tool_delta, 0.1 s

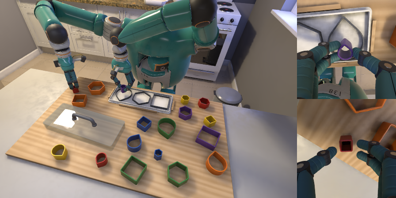R -341 497 628, -1 100 0, 45 0 -89, 35, tips 0 -26 145, 12 26 146, -12 26 146. L -102 496 613, 0 100 -1, -93 0 37, 19, tips 0 18 145, 12 -18 146, -12 -17 146. Base. Camera 1424, 3 68 73, 100 -4 0

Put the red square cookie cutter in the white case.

R500500518500500500495t500503499i500498500m500498500 L500500516500500500484t500494498i500506498m500504499 B500500500
